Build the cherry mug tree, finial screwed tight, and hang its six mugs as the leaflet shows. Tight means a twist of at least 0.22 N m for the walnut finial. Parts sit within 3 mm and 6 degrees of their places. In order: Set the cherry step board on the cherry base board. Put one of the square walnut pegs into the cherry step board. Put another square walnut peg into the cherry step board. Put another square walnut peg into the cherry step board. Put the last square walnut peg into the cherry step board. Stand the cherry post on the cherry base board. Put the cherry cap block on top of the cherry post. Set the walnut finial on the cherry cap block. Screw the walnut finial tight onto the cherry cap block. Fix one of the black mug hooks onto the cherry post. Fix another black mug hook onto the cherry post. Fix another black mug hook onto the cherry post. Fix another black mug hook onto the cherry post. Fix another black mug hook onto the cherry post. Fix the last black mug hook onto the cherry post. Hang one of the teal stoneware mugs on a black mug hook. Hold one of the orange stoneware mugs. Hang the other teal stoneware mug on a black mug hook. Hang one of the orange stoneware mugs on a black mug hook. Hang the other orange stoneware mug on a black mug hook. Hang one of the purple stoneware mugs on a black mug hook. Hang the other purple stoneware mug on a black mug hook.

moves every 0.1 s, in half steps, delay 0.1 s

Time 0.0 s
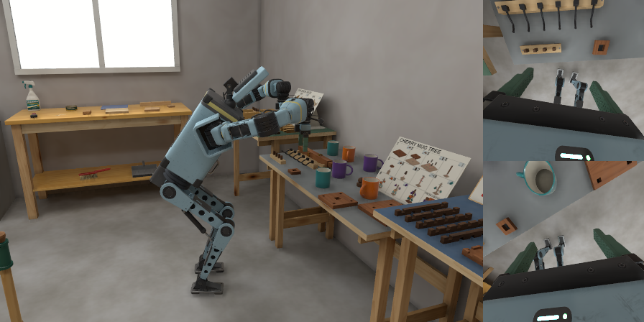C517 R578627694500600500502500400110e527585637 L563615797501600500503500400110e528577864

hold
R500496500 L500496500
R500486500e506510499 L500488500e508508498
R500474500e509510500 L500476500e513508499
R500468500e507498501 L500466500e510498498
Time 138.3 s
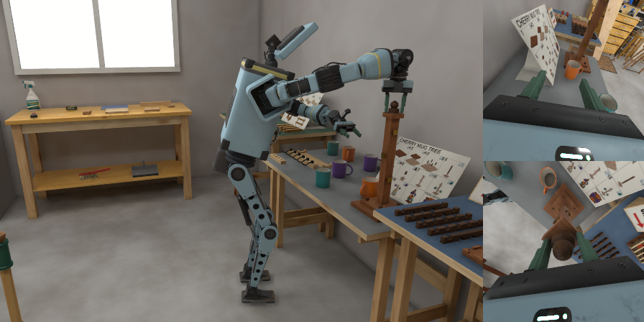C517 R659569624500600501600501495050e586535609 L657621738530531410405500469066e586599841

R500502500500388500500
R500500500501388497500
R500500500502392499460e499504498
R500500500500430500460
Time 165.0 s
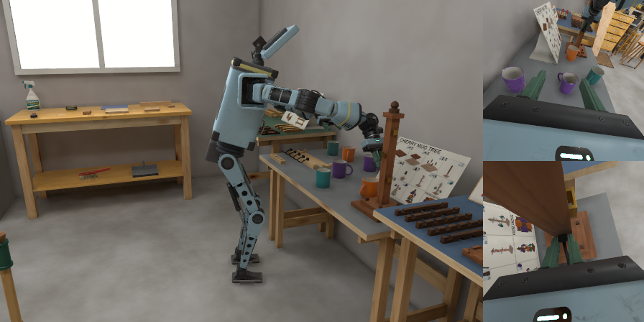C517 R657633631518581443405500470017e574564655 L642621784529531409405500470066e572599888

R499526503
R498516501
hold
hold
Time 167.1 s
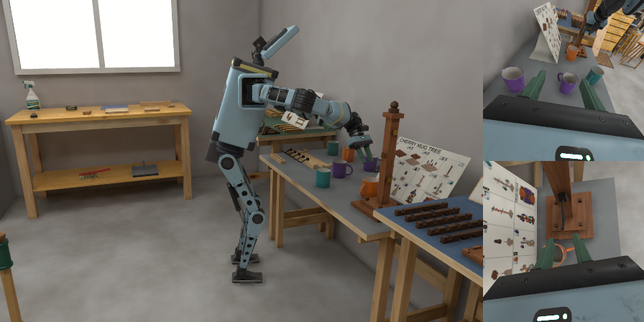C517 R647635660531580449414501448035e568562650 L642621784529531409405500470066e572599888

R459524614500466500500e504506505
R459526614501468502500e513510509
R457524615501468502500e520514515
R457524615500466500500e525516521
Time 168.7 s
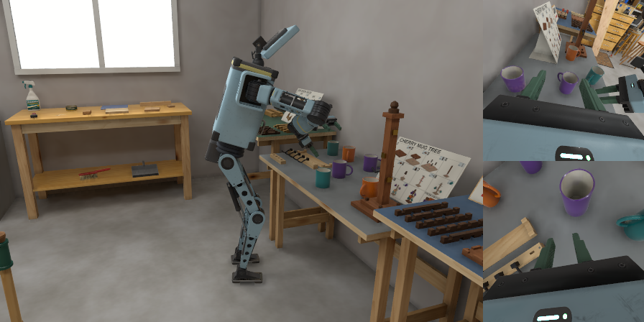C517 R609656762561579500499500400035e596582694 L642621784529531409405501470066e572598888

R453526615500466500500e513532593
R454524614502468499500e506528592
R463526604500470500500e500524584
R476528589500476500500e495520569
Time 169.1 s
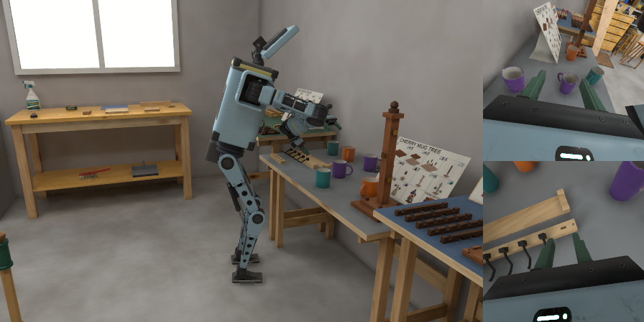C517 R599661787560579514523500403035e597589714 L642621784529531409405501470066e572599888

R496534557500484500500e494520543
R514536529e493514519
R515526508e495508504
hold
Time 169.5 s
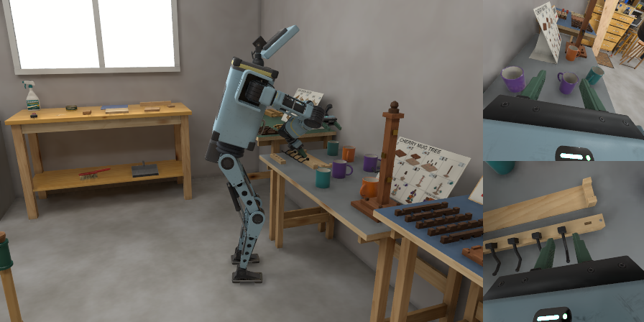C517 R600668795559579518530499405035e596592721 L642621784529531409405501470066e572598888

hold
hold
hold
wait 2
R511516506
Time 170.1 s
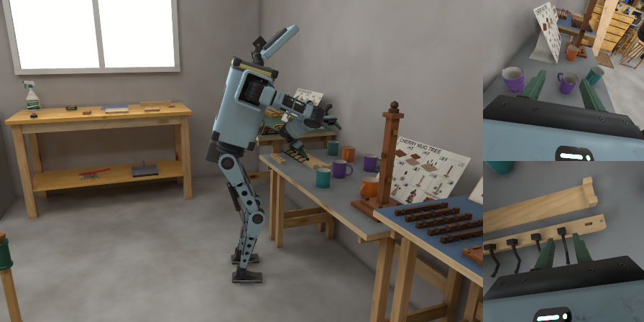C517 R600668795559579518530500405035e596592720 L642621784529531409405500470066e572599888

R520530510
R518528509
R511518504
R505508502
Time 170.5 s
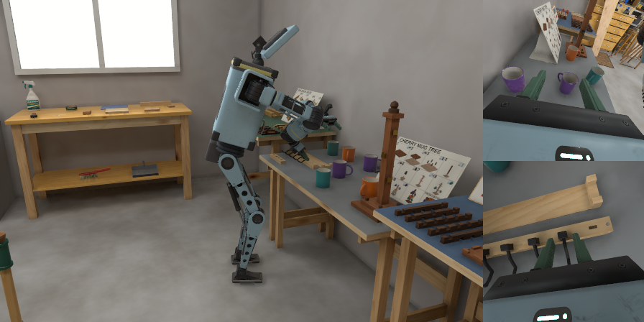C517 R604673797559579518530499405035e595595722 L642621784529531409405500470066e572599888

hold
hold
R500500500500500500465
hold
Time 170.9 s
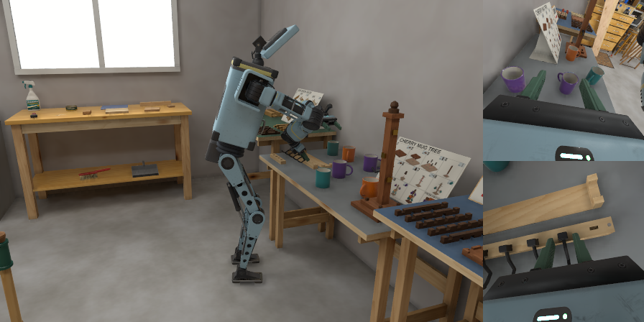C517 R604674797559579518530499405030e595595722 L642621784529531409405500470066e572599888

hold
hold
hold
hold
R499484498
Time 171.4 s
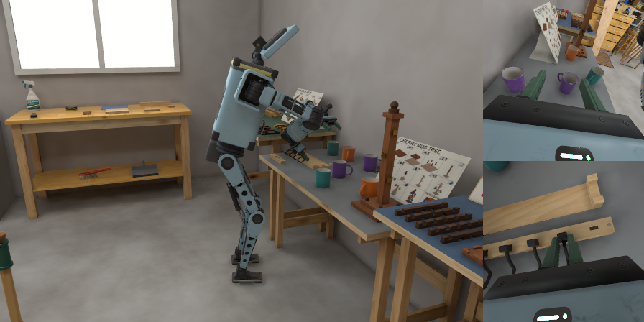C517 R604674797559579518530500405017e595595722 L642621784529531409405500470066e572599888

R500466500e512478497
R500446500e516466497
R501438497e516462492
R509446478500506500500e514468478
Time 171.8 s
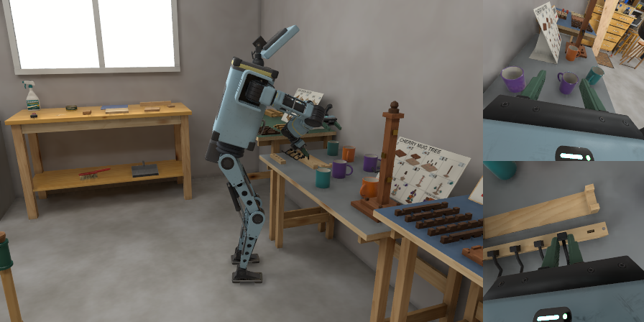C517 R604663797559579518530500405017e598589720 L642621784529531409405500470066e572599888

R518460454500514500500e509476463
R527458425502522499500e507472439
R534448404502528499500e504464423
R536446394500532500500e499460414
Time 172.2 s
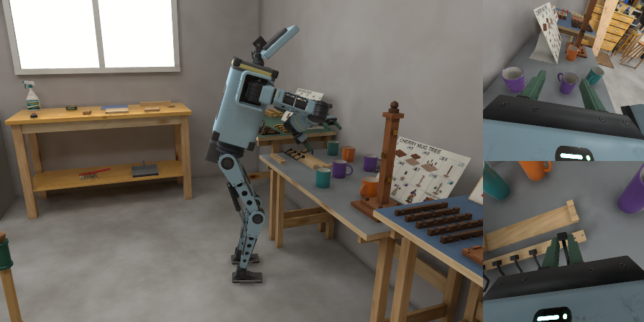C517 R610653781561579510515501401017e599582707 L642621784529531409405500470066e572599888

R536444394498532501500e493458415
R536442394498532501500e489456415
R536442394500532500500e481456414
R535444395500532500500e476456416
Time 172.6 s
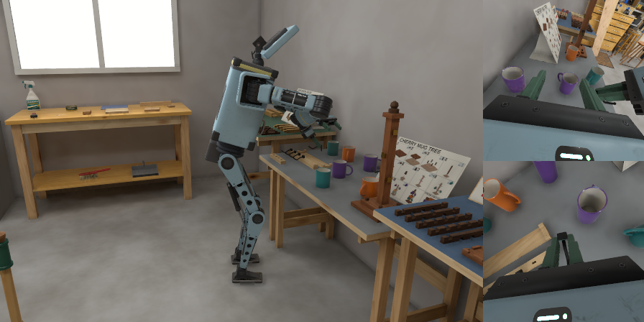C517 R617641758561579495491500400017e596572688 L642622784529531409405500470066e572599888

R535442395500530500500e468454418
R535444395498530501500e462458420
R536442394500532500500e458460429
R535444395500532500500e454462431
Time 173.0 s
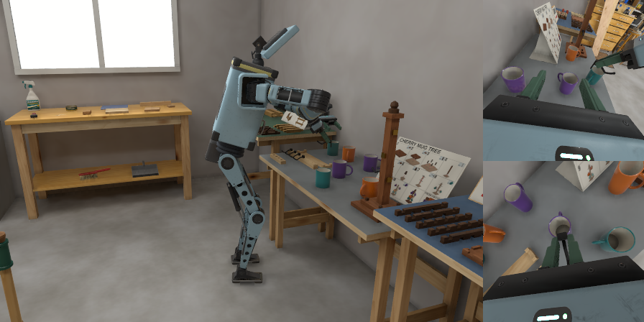C517 R625628735558579481468501405017e588563670 L642621784529531409405500470066e572599888

R535444395500532500500e452466436
R533444396498532501500e453470443
R533442396498530501500e452472450
R535442395500530500500e454474458
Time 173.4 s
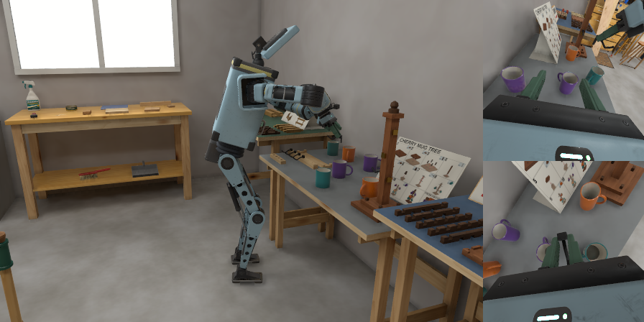C517 R632615711551580468447501415017e577556658 L642621784529531409405500470066e572599888

R535442395500532500500e457478465
R533444396500532500500e462482471
R533442396500532500500e467480476
R533446396499532503500
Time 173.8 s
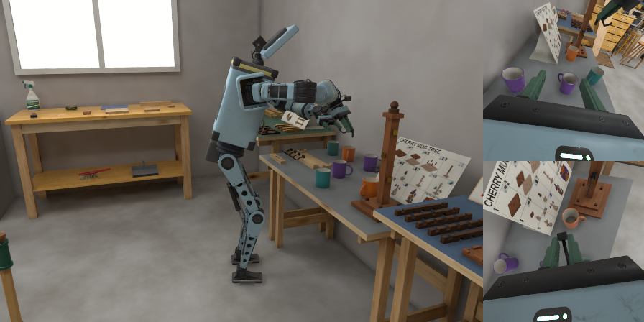C517 R640603688542580457428501431017e568551651 L642621784529531409405500470066e572599888

R533442396498530501500
R533442396500530500500
R531442397500532500500
R531442397498532501500e505480506
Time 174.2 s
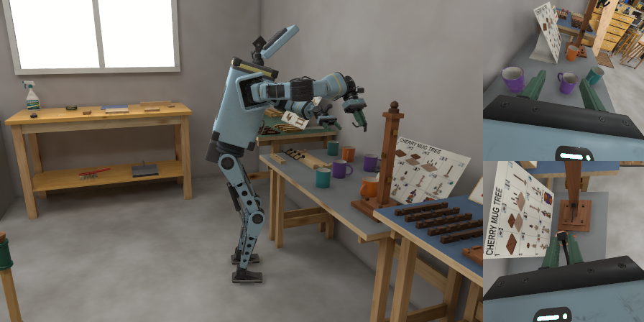C517 R647590665530581449413500450017e566549649 L642621784529531409405500470066e572599888

R532446399498530501500e512478512
R530452409499524498500e515482513
R528460418499520498500
R522476434497512499500
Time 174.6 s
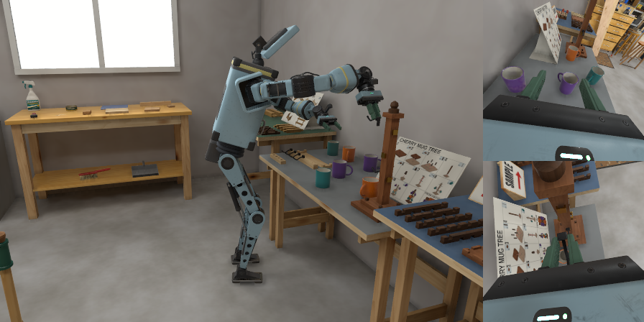C517 R653579644519581445405500468017e569545652 L642621784529531409405501470066e572599888

R516492450
R510498473
hold
hold
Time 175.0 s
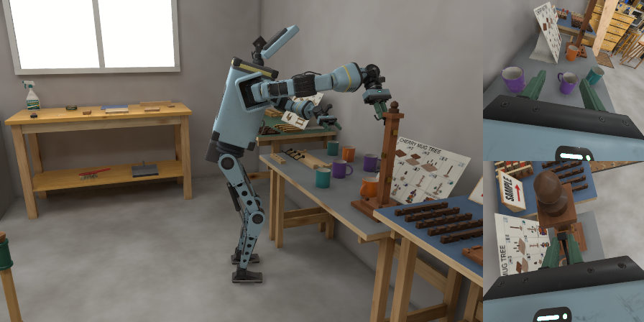C517 R655578637518580443405500470017e570545653 L642621784529531409405500470066e572599888

R501500502
hold
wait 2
R504500489
R506500480
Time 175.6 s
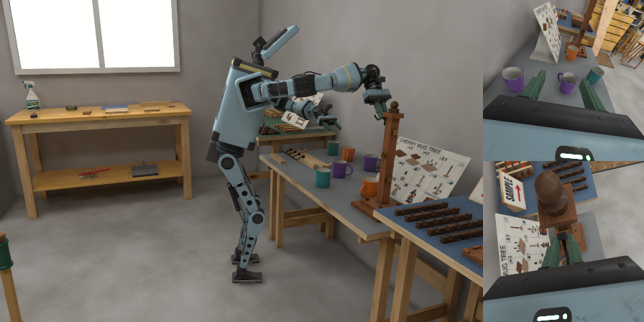C517 R655578637518580443405500470017e570545653 L642621784529531409405500470066e572599888

R508500474
R507500477
R505498487
hold
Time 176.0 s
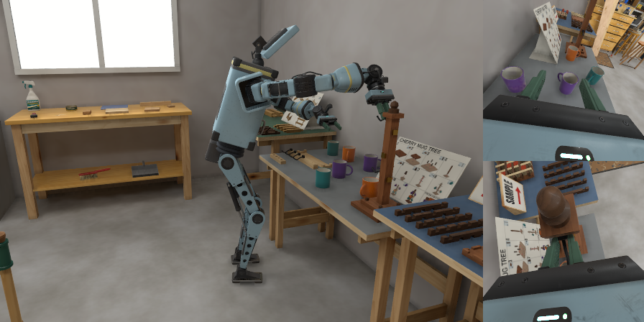C517 R657578632518580443405500470017e571545653 L642621784529531409405500470066e572599888

hold
R499500498
hold
hold
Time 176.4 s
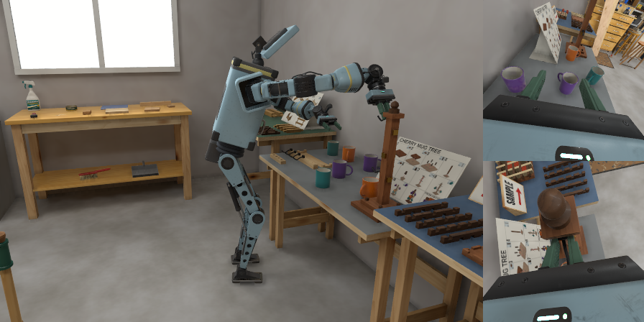C517 R657578632518580443405500470017e570545653 L642621784529531409405500470066e572599888

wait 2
R497502499
R498508501
R498516501
R499522503
